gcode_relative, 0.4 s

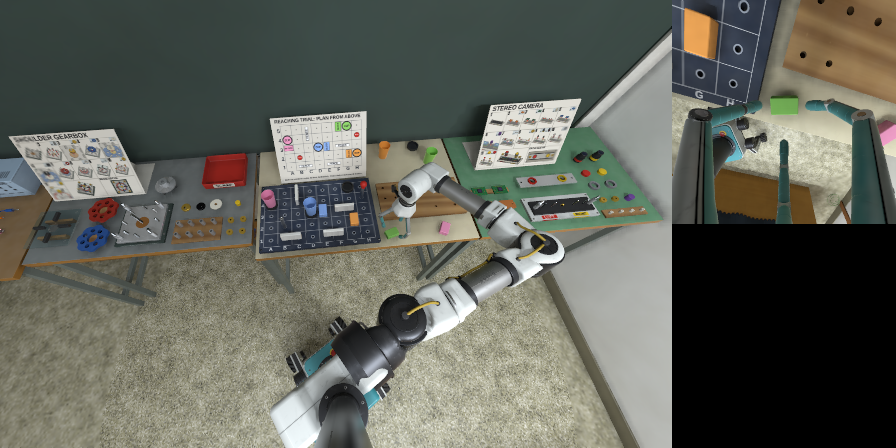R 310 -529 80, 1 0 -100, -69 -72 0, 76, tips 0 -44 200, 38 22 200, -38 22 199. Base. Head -36 62. Camera 61 -50 1031, 38 -27 -89, -59 -81 0

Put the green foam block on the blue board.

G91 G1 X-5.4 Y0.9 Z-13.1 A0.2 B0.3 C0.3 S76.0
